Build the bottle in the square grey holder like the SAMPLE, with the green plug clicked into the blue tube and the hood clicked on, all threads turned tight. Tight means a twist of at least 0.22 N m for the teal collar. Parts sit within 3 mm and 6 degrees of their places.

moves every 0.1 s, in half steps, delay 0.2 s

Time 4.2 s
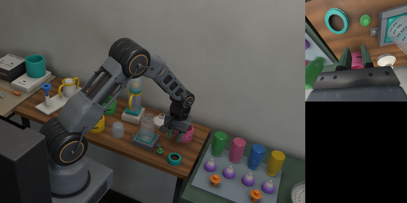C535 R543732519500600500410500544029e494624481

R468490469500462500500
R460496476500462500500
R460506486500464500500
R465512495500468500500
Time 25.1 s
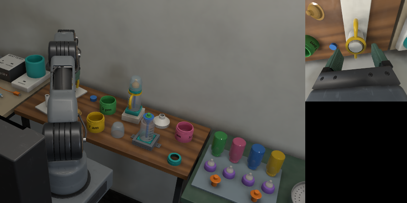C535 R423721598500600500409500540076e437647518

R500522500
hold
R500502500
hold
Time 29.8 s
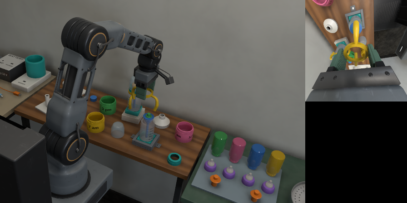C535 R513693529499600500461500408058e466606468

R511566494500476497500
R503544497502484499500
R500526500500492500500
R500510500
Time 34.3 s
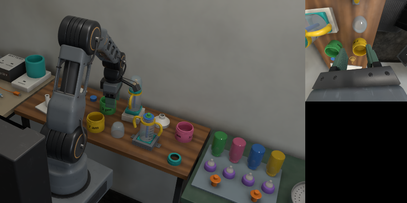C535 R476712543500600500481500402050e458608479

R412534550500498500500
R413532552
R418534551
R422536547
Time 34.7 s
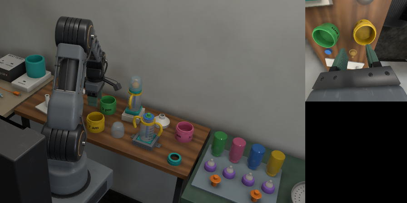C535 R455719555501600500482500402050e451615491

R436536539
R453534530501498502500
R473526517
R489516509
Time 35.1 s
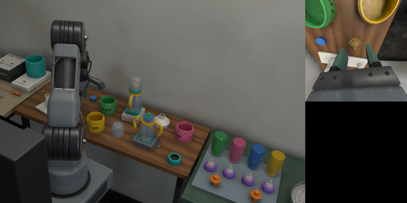C535 R441726563501600500482500402050e446620498

R497508503
hold
R500500500
hold
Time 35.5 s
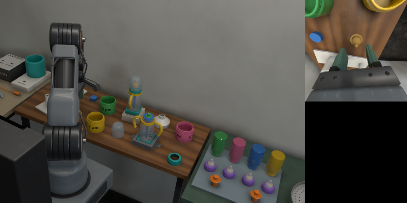C535 R437730565500600500483500401050e444623502

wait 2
R500522500
R499544498
R499556498
R500554500
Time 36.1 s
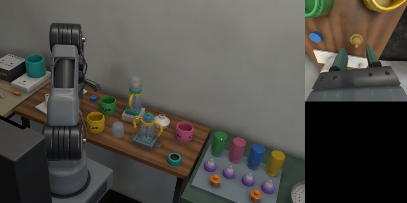C535 R437731565500600500483500401050e444624502

R500544500
R500530500
R500514500
hold
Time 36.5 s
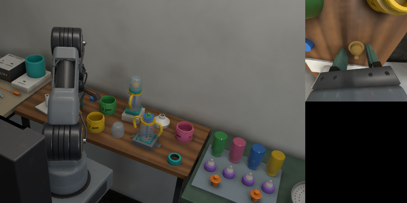C535 R437743565500600500483500401050e443630508

R500500500
R500500500500500500472
hold
hold
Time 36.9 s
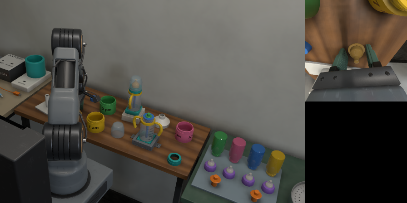C535 R437744565500600500483500401050e443631508

hold
hold
hold
hold
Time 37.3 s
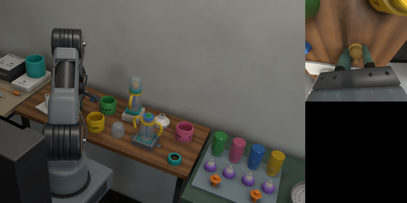C535 R437744565500600500483500401030e443631508

hold
hold
R500488500500500500496
R502472499
R506446495
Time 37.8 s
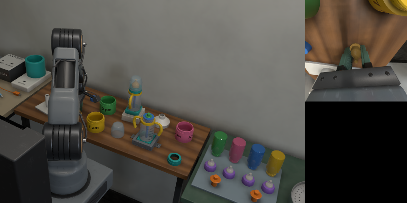C535 R437744565500600500483500401025e443631508

R514426492
R527412486498498501500
R542408479
R557412472500498500500
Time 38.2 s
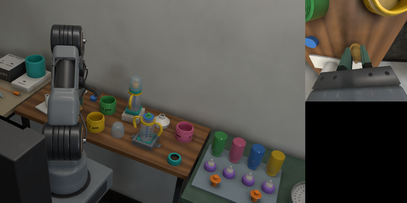C535 R438734564500600501483501401024e444625503

R569422465
R578434460499498498500
R586444457
R593454456499498498500
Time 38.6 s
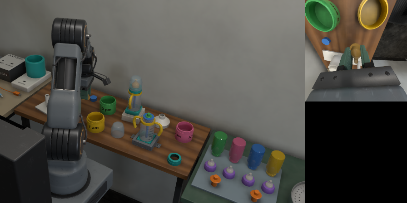C535 R452714558500600501484501401024e451612488

R596462453500496500500
R598468452
R598472452
R599474451499498498500
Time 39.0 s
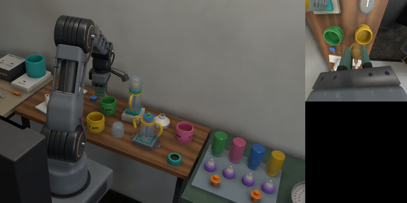C535 R468705550500600500486500401024e455608479

R602478451
R604482450499498498500
R602488451
R594498455500498500500
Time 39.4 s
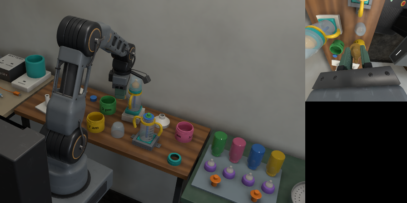C535 R489700539500600500487500401024e460606472

R587508458
R569522468499498498500
R548530480
R524528491
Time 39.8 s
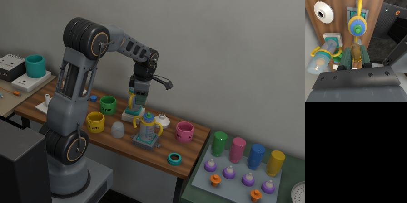C535 R509699529499600500489500401024e466606470

R510520497
R502510499
hold
hold
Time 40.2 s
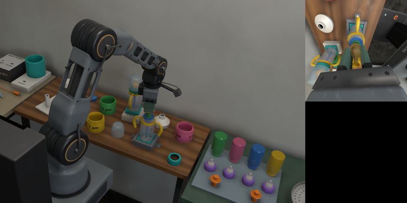C535 R515704527500600499489499401024e470608472

hold
hold
R500516500
R500530500
R501532502
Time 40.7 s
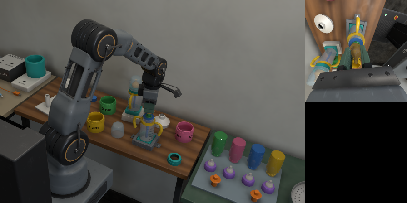C535 R515705526500600499489499401024e470608472

R501522502
R500512500
hold
R500506500500498500500
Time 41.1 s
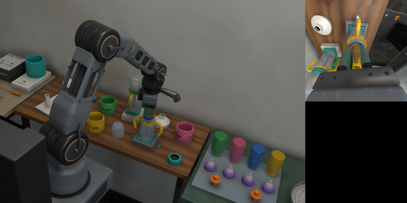C535 R515710527500600500489500401024e472609474

hold
R499506498500500500500
hold
R500506500500500500526
R500502500
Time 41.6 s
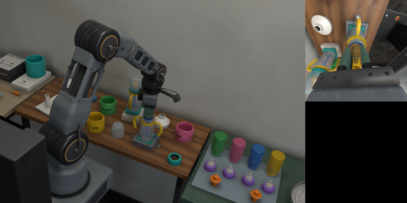C535 R515710527500600500490500401024e471609474

R500500500
hold
hold
hold
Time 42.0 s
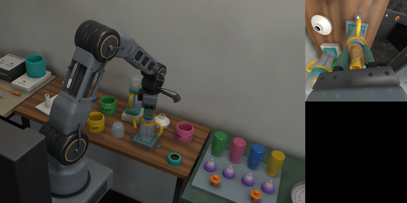C535 R515710527500600500490500401042e471609474

hold
R500498500
R500492500
R500486500
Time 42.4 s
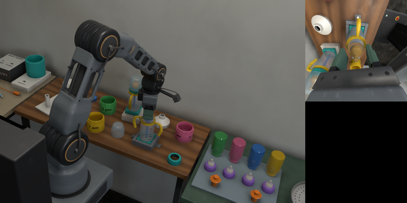C535 R515710527500600500490500401050e471609474

R500488500
hold
R500500500
hold
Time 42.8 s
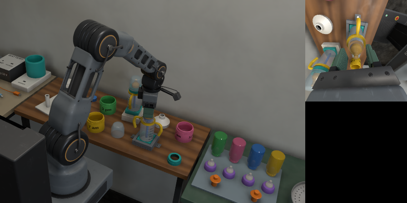C535 R515708527500600500490500401050e471608473

hold
R500488500
R500472500
R503452497
R508440494500500500522
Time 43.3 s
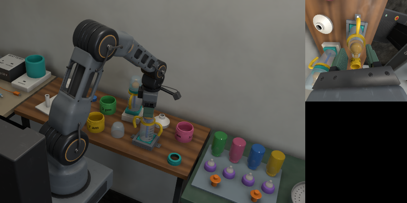C535 R515706527500600500490500401050e470608473

R520446484
R534464472
R550500463
R559532455
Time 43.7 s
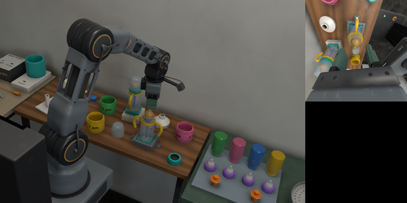C535 R518695524501600500490500401050e467606468

R564558449
R563570447
R557580446500500500500
R552586450
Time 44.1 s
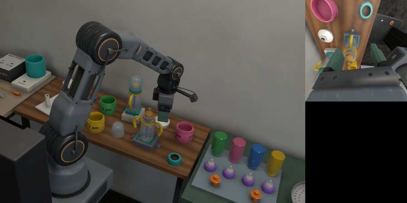C535 R531703514500600500490500401072e473608468

R543592455
R537594463
R526584474
R517570483
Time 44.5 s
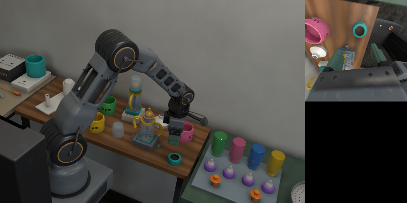C535 R542723504499600500490500401072e488615471

R508546491
R503528497
R500510500
hold
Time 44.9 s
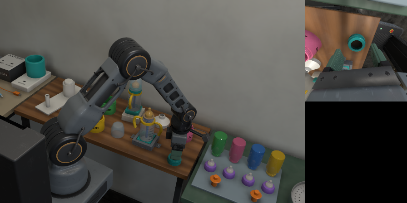C535 R544734501500600500490500401072e494620473

R500500500
hold
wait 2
R499516498
R499532498
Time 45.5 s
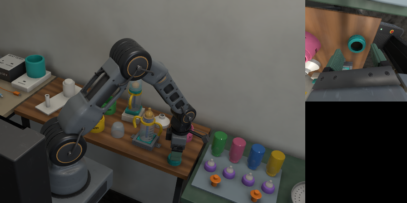C535 R544735501500600500490500401072e495621473

R499540498
R500536500
R500528500
R500520500
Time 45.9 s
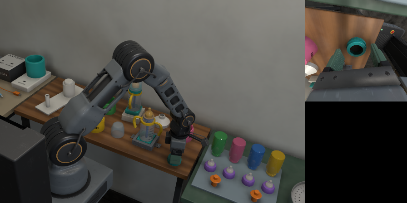C535 R544741501500600500490500401072e498625475

R500510500
hold
hold
R500500500500500500473
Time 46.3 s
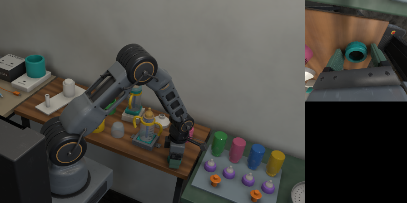C535 R544745501500600500490500401072e499626476

hold
hold
hold
hold
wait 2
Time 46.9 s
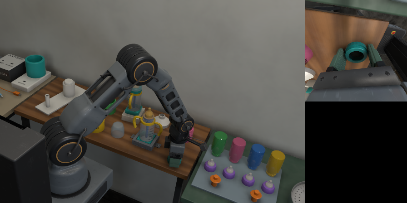C535 R544745501500600500490500401055e499626476

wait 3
R500488500
R500474500500498500500
R498452501500492500500
R495432504500486500500
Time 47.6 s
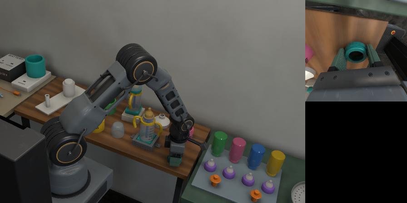C535 R544743501500600500490500401055e499626476

R491412508500482500500
R484404513500478500500
R477402519498476501500
R469404525498474501500
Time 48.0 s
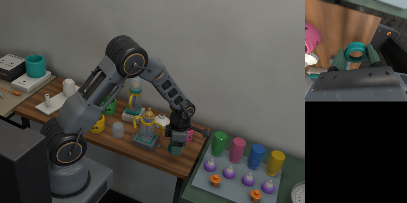C535 R542728502500600500501500400055e492618472

R461410534500474500500
R451418542501476502500
R445428550501476502500
R441436555500476500500
